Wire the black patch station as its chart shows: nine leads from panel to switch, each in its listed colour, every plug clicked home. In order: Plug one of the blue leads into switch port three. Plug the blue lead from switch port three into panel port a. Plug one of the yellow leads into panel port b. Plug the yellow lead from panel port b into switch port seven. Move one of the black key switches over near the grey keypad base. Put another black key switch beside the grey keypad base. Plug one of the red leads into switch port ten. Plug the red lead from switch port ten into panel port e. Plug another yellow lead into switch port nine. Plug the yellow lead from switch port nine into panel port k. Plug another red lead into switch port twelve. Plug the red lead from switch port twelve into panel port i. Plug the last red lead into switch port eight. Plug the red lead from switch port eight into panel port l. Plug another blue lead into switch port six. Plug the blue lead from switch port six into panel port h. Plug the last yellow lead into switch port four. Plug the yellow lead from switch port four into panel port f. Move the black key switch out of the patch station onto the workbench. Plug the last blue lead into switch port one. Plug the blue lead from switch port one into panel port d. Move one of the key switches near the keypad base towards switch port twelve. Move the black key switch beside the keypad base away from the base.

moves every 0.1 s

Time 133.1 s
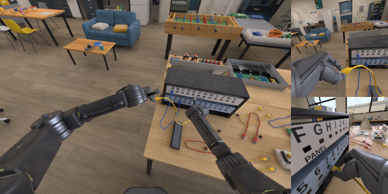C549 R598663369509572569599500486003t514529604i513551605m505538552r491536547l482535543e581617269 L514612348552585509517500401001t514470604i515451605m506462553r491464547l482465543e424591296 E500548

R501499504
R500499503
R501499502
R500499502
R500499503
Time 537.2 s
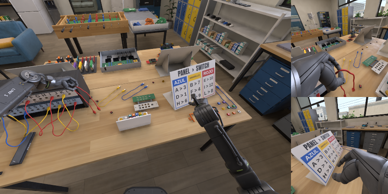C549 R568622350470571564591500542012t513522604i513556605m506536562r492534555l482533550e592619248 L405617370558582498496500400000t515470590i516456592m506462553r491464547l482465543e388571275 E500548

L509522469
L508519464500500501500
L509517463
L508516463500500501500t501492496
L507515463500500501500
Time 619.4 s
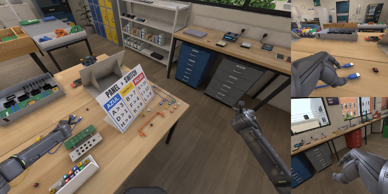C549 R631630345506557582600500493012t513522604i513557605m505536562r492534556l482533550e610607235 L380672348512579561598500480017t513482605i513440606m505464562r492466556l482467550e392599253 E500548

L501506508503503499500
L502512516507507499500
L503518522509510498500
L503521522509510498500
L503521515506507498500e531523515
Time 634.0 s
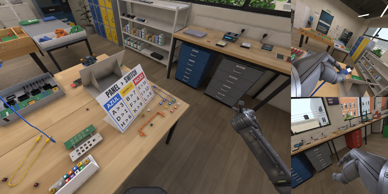C549 R631630345506557582600500493012t513522604i513557605m505536562r492534556l482533550e610607236 L374556333547538580586500450003t513471605i513450606m505463553r491465547l482465543e378575219 E500548

hold
hold
hold
hold
hold
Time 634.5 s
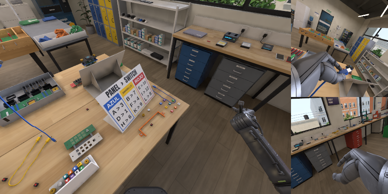C549 R631630345506557582600500493012t513522604i513557605m505536562r492534556l482533550e610607236 L374556333547538580586500450003t513471605i513450606m505463553r491465547l482465543e378575219 E500548

hold
hold
hold
hold
hold
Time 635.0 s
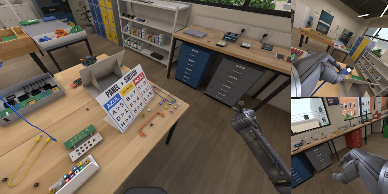C549 R631630345506557582600500493012t513522604i513557605m505536562r492534556l482533550e610607236 L374556333547538580586500450003t513471605i513450606m505463553r491465547l482465543e378575219 E500548

hold
hold
hold
hold
hold
hold
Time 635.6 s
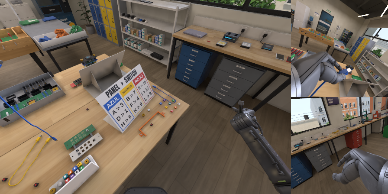C549 R631630345506557582600500493012t513522604i513557605m505536562r492534556l482533550e610607236 L374556333547538580586500450003t513471605i513450606m505463553r491465547l482465543e378575219 E500548

hold
hold
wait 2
B499499507
B498497519
B496494534
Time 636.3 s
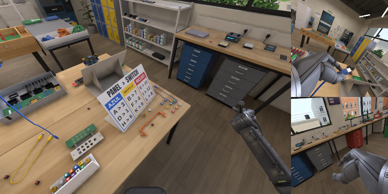C549 R631630345506557582600500493012t513522604i513557605m505536562r492534556l482533550e610607235 L374556333547538580586500450003t513471605i513450606m505463553r491465547l482465543e379575219 E500548

B494492547
B493490559
B492489567
B492488571
B492487573
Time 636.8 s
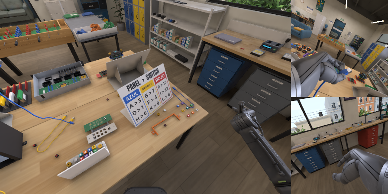C549 R631630345506557582600500493012t513522604i513557605m505536562r492534556l482533550e610607236 L374556333547537580586500450003t513471605i513450606m505463553r491465547l482465543e379575219 E500548

B492487572
B492489567
B493490559
B494492549
B496494536
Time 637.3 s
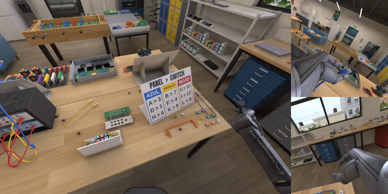C549 R631630345506557582600500493012t513522604i513557605m505536562r492534556l482533550e610607236 L374556333547537580586500450003t513471605i513450606m505463553r491465547l482465543e378575220 E500548

B498496522
hold
hold
hold
hold
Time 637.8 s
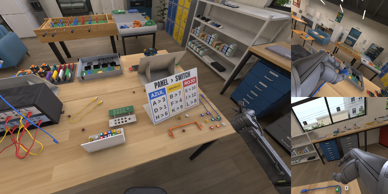C549 R631630345506557582600500493012t513522604i513557605m505536562r492534556l482533550e610607235 L374556333547538580586500450003t513471605i513450606m505463553r491465547l482465543e378574219 E500548

hold
hold
hold
hold
hold
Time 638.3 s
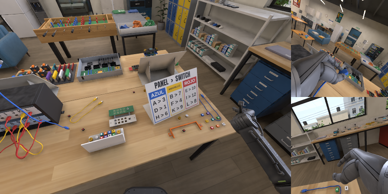C549 R631630345506557582600500493012t513522604i513557605m505536562r492534556l482533550e610607236 L374556333547538580586500450003t513471605i513450606m505463553r491465547l482465543e378575219 E500548

hold
hold
hold
hold
hold
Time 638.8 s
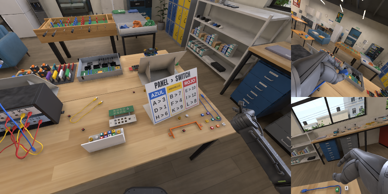C549 R631630345506557582600500493012t513522604i513557605m505536562r492534556l482533550e610607236 L374556333547538580586500450003t513471605i513450606m505463553r491465547l482465543e378575219 E500548

hold
hold
hold
hold
hold
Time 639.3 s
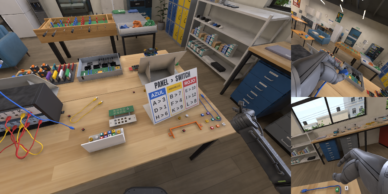C549 R631630345506557582600500493012t513522604i513557605m505536562r492534556l482533550e610607236 L374556333547538580586500450003t513471605i513450606m505463553r491465547l482465543e378575219 E500548

hold
hold
hold
hold
hold
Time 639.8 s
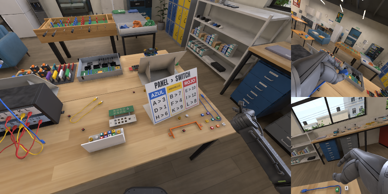C549 R631630345506557582600500493012t513522604i513557605m505536562r492534556l482533550e610607236 L374556333547538580586500450003t513471605i513450606m505463553r491465547l482465543e378575219 E500548

hold
Li502513495r500499500
hold
Lt501489497
hold
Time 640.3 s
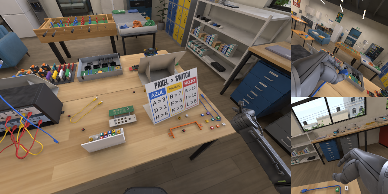C549 R631630345506557582600500493012t513522604i513557605m505536562r492534556l482533550e610607236 L374556333547538580586500450003t513472605i513450605m505463553r491464547l482465543e378575219 E500548

hold
Lt501487496
hold
hold
hold
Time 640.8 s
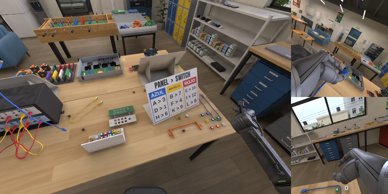C549 R631630345506557582600500493012t513522604i513557605m505536562r492534556l482533550e610607236 L374556333547538580586500450003t513472605i513451605m505463553r491464547l482465543e378575219 E500548

hold
hold
hold
hold
hold
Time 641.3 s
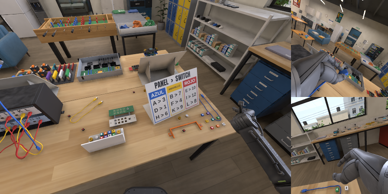C549 R631630345506557582600500493012t513522604i513557605m505536562r492534556l482533550e610607236 L374556333547538580586500450003t513472605i513451605m505463553r491464547l482465543e378575219 E500548

hold
hold
hold
hold
hold
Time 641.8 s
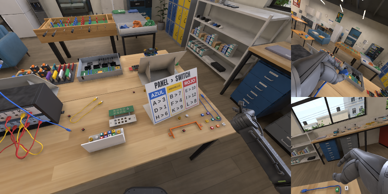C549 R631630345506557582600500493012t513522604i513557605m505536562r492534556l482533550e610607236 L374556333547538580586500450003t513472605i513451605m505463553r491464547l482465543e378575219 E500548

hold
hold
hold
hold
hold
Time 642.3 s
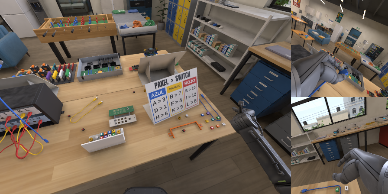C549 R631630345506557582600500493012t513522604i513557605m505536562r492534556l482533550e610607236 L374556333547538580586500450003t513472605i513451605m505463553r491464547l482465543e378575219 E500548

hold
hold
hold
hold
hold
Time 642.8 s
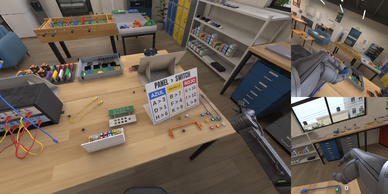C549 R631630345506557582600500493012t513522604i513557605m505536562r492534556l482533550e610607236 L374556333547538580586500450003t513472605i513451605m505463553r491464547l482465543e378575219 E500548

hold
Lt503487496i502511496
hold
hold
hold
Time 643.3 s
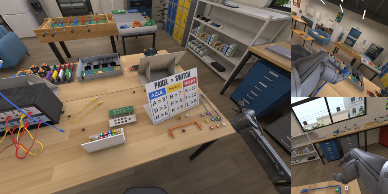C549 R631630345506557582600500493012t513522604i513557605m505536562r492534556l482533550e610607236 L374556333547538580586500450003t514472605i513451605m505463553r491464547l482465543e378575219 E500548

hold
hold
hold
hold
hold
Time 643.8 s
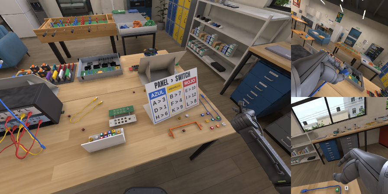C549 R631630345506557582600500493012t513522604i513557605m505536562r492534556l482533550e610607236 L374556333547538580586500450003t514472605i513451605m505463553r491464547l482465543e378575219 E500548

hold
hold
Lt501487496
hold
hold
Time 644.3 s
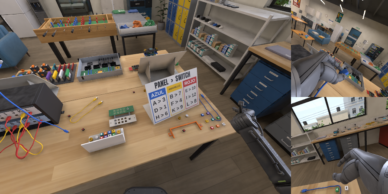C549 R631630345506557582600500493012t513522604i513557605m505536562r492534556l482533550e610607236 L374556333547538580586500450003t514472605i513451605m505463553r491464547l482465543e378575219 E500548

hold
hold
hold
hold
hold
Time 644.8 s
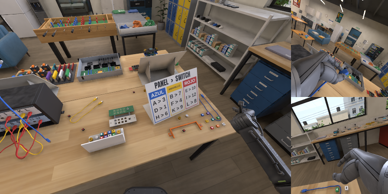C549 R631630345506557582600500493012t513522604i513557605m505536562r492534556l482533550e610607236 L374556333547538580586500450003t514472605i513451605m505463553r491464547l482465543e378575219 E500548

hold
hold
hold
hold
hold
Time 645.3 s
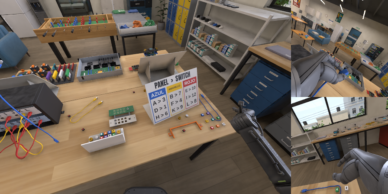C549 R631630345506557582600500493012t513522604i513557605m505536562r492534556l482533550e610607236 L374556333547538580586500450003t514472605i513451605m505463553r491464547l482465543e378575219 E500548

hold
hold
hold
hold
hold
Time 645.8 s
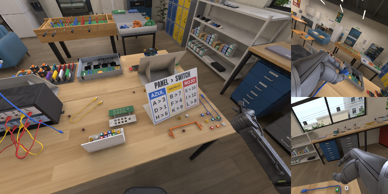C549 R631630345506557582600500493012t513522604i513557605m505536562r492534556l482533550e610607236 L374556333547538580586500450003t514472605i513451605m505463553r491464547l482465543e378575219 E500548

hold
hold
hold
hold
hold
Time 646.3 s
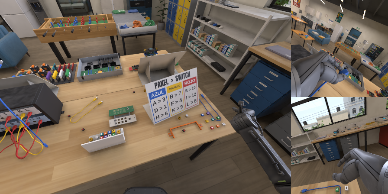C549 R631630345506557582600500493012t513522604i513557605m505536562r492534556l482533550e610607236 L374556333547538580586500450003t514472605i513451605m505463553r491464547l482465543e378575219 E500548

hold
hold
hold
L501507498
L500517497
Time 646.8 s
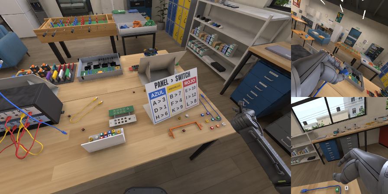C549 R631630345506557582600500493012t513522604i513557605m505536562r492534556l482533550e610607236 L374556333547538580586500450003t514472605i513451605m505463553r491464547l482465543e379575219 E500548

L499528493500499501500
L497535487499498501500
L494538478499497501500t500486495e515518475
L491538470498496501500
L489538465498496501500
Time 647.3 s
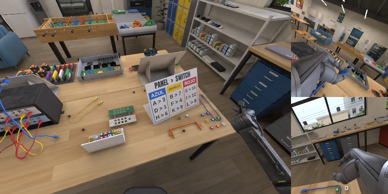C549 R631630345506557582600500493012t513522604i513557605m505536562r492534556l482533550e610607235 L372571327543539581588500453003t513472605i513450605m505463553r491464547l482465543e384582210 E500548

L489537462497496501500t501488496e526523469
L489537463497497501500e528525472
L490537463497497501500
L490538464497498501500e529519475
L491539465497499501500e530518477
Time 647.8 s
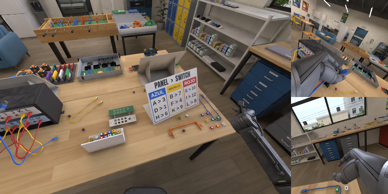C549 R631630345506557582600500493012t513522604i513557605m505536562r492534556l482533550e610607236 L367588312539543582590500457003t513472604i513450605m505463553r491464547l482465543e396592198 E500548

L491540465497500502500e529515479
L492540466497500502500e531518483
L492541466497500501500e529515485
L493540467497500501500
L494541467497500501500
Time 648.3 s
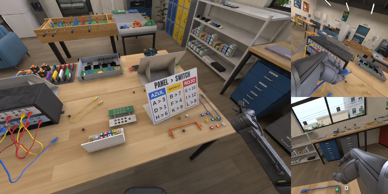C549 R631630345506557582600500493012t513522604i513557605m505536562r492534556l482533550e610607236 L363606297537547580591500458003t513472604i513450605m505463553r491464547l482465543e409599190 E500548

L495542467496500502500
L497544470496500502500
L500545474495500502500
L505547481495500502500
L510549488495500502500
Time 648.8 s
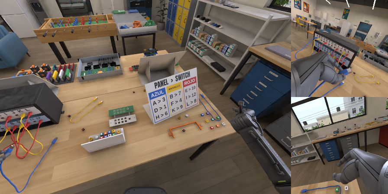C549 R631630345506557582600500493012t513522604i513557605m505536562r492534556l482533550e610607236 L362626285536553577591500458003t513472604i513450605m505463553r491464547l482465543e418602186 E500548

L516548497494500503500
L520547504494500503500
L523546511494500503500t503488496
L524544515494500503500
L525542519494500502500
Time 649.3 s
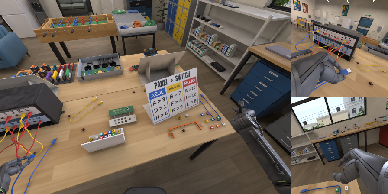C549 R631630345506557582600500493012t513522604i513557605m505536562r492534556l482533550e610607236 L371647286533560573591500458003t514472605i513450605m505463553r491464547l482465543e425609189 E500548

L526540522494500502500e511517517
L527537525494500503500e512519520
L526534526494500503500e510517520
L524530524494500502500e507515519
L521525521495500502500t500488496e508513518
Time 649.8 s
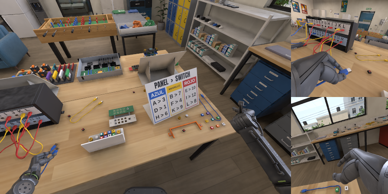C549 R631630345506557582600500493012t513522604i513557605m505536562r492534556l482533550e610607236 L382664297531568567591500458003t514472605i513450605m505463553r491464547l482465543e430616197 E500548

L516520517496500502500e511513517
L512515513e512511515
L507509508
hold
hold
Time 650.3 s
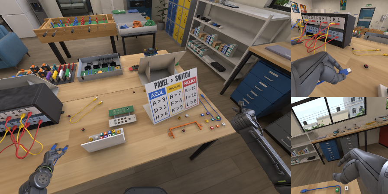C549 R631630345506557582600500493012t513522604i513557605m505536562r492534556l482533550e610607236 L387670302530570565591500458003t514472604i513450605m505463553r491464547l482465543e433620203 E500548

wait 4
L499500499
hold
hold
hold
R488499497499492500500t500496500i500504500
R476498496497484500500
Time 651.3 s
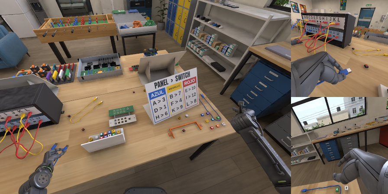C549 R630630345504558582600500495013t513521604i513557605m505536562r492534556l482533550e610607235 L387670302530570564591500458003t514472604i513450605m505463553r491464547l482465543e433620203 E500548

R466497494496478500500i500503500
R462497493496476500500e519477485
R456497493496472499500e522471487
R451498493495468499500
R447498493495465498500
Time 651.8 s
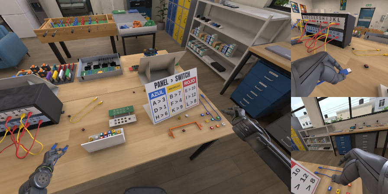C549 R612629342475563574595499532018t512518604i513560605m505537562r492534556l482533550e618597229 L387670302530570565591500458003t514472604i513450605m505463553r491464547l482465543e433620203 E500548

R445498493494464498500
R444497493495464497500e524458512
R444497493495464497500
R444497493496464496500
R444497493496464496500
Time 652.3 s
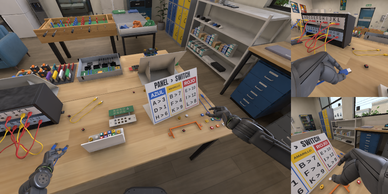C549 R586629339445570547565500576018t512518604i513560605m505537562r492534556l482533550e627581235 L387670302530570565591500458003t514472604i513450605m505463553r491464547l482465543e433620203 E500548

R445497493497464495500
R445496493497464495500
R445496493498464494500
R443496493499464494500
R442496494499464494500
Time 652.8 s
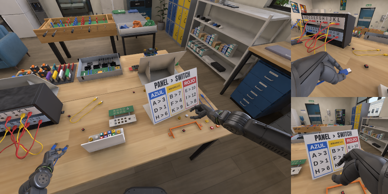C549 R562628335436576511517500598018t512518604i513560605m505537562r492534556l482533550e628576247 L387670302530570564591500458003t514472604i513450605m505463553r491464547l482465543e433620203 E500548

R443496494500464494500
R448496494500467495500
R453497494501471496500
R458497495501475497500
R463497495501478497500
